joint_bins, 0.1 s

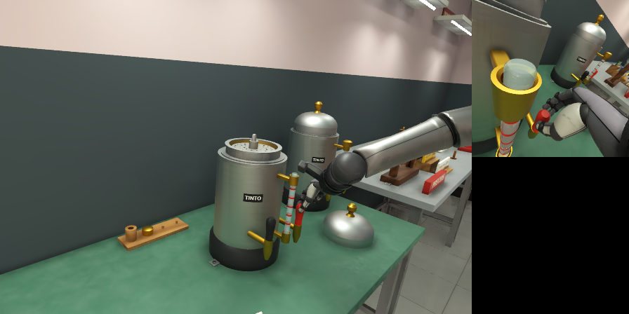R joints 138 50 24 109 60 54 -44, 562 -291 179, 38 19 -91, 46 -89 0, 20, tips 13 22 104, 20 55 106, 4 54 106, -9 36 47. Torso joints 697. Base. Camera 214 384 525, 64 -72 -29, -73 -68 7

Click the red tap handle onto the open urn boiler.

135 128 128 130 137 132 121 83 128 127 128 128 129 128 128 129 128 128 128 128 128 128 128 128
